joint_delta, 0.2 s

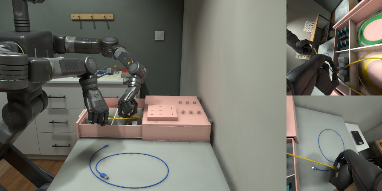R joints 98 58 -103 127 -113 92 -61, 385 -249 927, -17 20 -97, 64 -73 -26, 4, tips 19 33 107, 18 59 109, 7 45 63, -10 43 55, -22 42 51. L joints 90 9 -106 68 -48 52 75, 495 -92 885, 31 -25 -92, 73 68 7, 0, tips 19 -36 105, 22 -56 109, 6 -45 63, -10 -43 56, -22 -42 51. Torso joints 296. Base. Camera 598 -1118 1324, -4 95 -31, 100 5 0

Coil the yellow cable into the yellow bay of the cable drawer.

R500499500500501501501496t501519489i504481486m500500500r500499501l500500500 L498561495562502491488501t503493497i499511492m500500500r500500500l500500500 B500500500
